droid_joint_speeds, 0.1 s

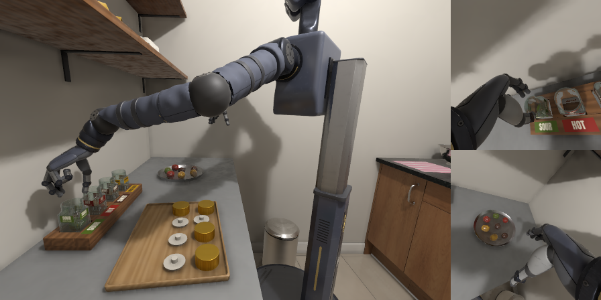R joints 104 3 -109 113 60 -82 116, 435 73 305, 0 0 -100, 100 0 0, 96, tips 15 -12 123, 21 106 124, 4 106 125, -13 107 122, -28 104 102. L joints -11 67 5 73 40 -53 54, 417 722 150, 0 0 -100, -52 -86 0, 42, tips 14 -17 125, 24 -75 126, 6 -73 125, -10 -43 56, -22 -42 51. Torso joints 882. Base. Camera -249 866 395, 61 -76 -22, -78 -63 2

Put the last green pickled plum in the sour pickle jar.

[-0.01, -0.02, 0.00, -0.03, 0.01, 0.01, -0.02, 0.00, 0.000, 0.000, 0.000, 0.000, 0.000, 0.000, 0.000, 0.000, 0.000, 0.000, 0.000, 0.000, 0.000, 0.000, 0.000, 0.26, -0.06, -0.22, 0.53, -0.25, -0.37, 0.23, 0.45, 0.000, 0.000, 0.000, 0.000, 0.000, 0.000, 0.000, 0.000, 0.000, 0.000, -0.010, -0.010, 0.000, 0.010, 0.010, 0.000, 0.000, 0.000, 0.00]
